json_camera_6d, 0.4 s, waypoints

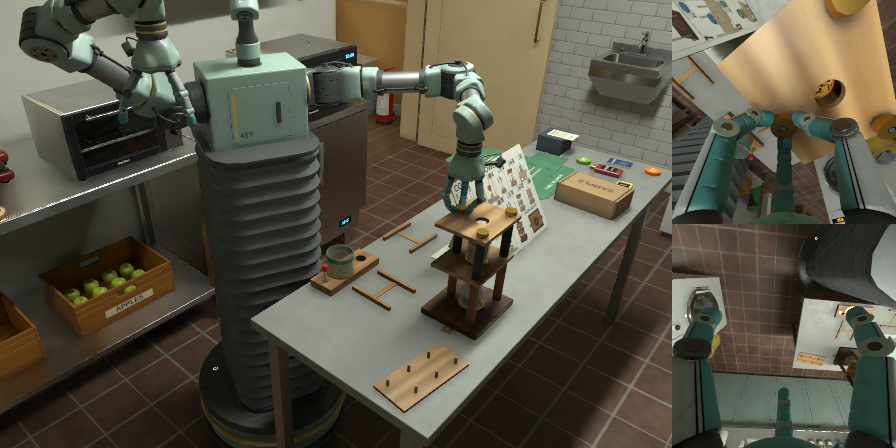R -352 -232 1175, 1 86 51, 92 -20 33, 142, tips 0 -82 147, 71 41 147, -71 41 147. L 320 -43 1450, 0 86 51, 69 37 -63, 23, tips 0 19 146, 17 -11 146, -17 -9 146. Base. Camera 1001, -1 -86 -51
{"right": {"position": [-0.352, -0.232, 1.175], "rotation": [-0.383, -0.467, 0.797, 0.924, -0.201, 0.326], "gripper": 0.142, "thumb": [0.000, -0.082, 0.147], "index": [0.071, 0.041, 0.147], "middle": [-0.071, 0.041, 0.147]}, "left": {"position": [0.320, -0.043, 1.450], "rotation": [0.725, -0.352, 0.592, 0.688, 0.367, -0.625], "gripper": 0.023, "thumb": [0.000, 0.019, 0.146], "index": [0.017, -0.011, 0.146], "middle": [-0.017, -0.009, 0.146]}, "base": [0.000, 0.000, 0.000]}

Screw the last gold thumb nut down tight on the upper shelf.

{"right": {"position": [-0.353, -0.232, 1.175], "rotation": [-0.383, -0.468, 0.797, 0.924, -0.201, 0.326], "gripper": 0.142, "thumb": [0.000, -0.082, 0.147], "index": [0.071, 0.041, 0.147], "middle": [-0.071, 0.041, 0.147]}, "left": {"position": [0.320, -0.044, 1.451], "rotation": [0.933, -0.186, 0.308, 0.360, 0.476, -0.803], "gripper": 0.035, "thumb": [0.000, -0.019, 0.119], "index": [-0.026, 0.017, 0.103], "middle": [0.025, 0.014, 0.104]}, "base": [0.000, 0.000, 0.000]}
